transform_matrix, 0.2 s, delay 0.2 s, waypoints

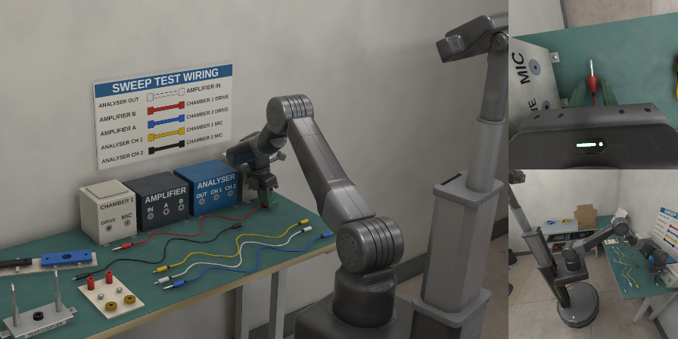R 676 -342 17, -5 -25 -97, -98 19 0, 29. Base. Camera -657 1202 989, 62 -68 -39, -73 -68 4
matrix: -0.185 -0.981 -0.049 0.676 -0.949 0.192 -0.250 -0.342 0.255 0.000 -0.967 0.017; gripper: 0.029
base: 0.000 0.000 0.000

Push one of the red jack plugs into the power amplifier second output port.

matrix: -0.173 -0.984 -0.052 0.676 -0.951 0.181 -0.252 -0.342 0.257 0.006 -0.966 0.015; gripper: 0.030
